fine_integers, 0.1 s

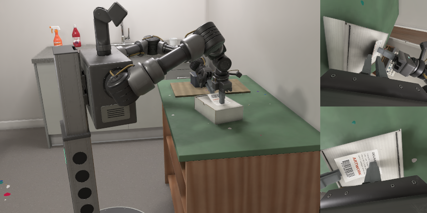R 600 -54 85, 11 13 -99, 2 -99 -13, 0. L 600 45 110, 2 -85 -53, 1 -53 85, 13. Base. Camera -177 -1429 652, 29 89 -35, 94 -33 -4
60042,-5384,8506,-30099,-269,-1623,0,60023,4532,10971,21288,226,148,1300,0,0,0

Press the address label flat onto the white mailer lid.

60077,-5324,8389,-30122,-272,-1573,0,60044,7338,13033,21285,223,134,2000,0,0,-2
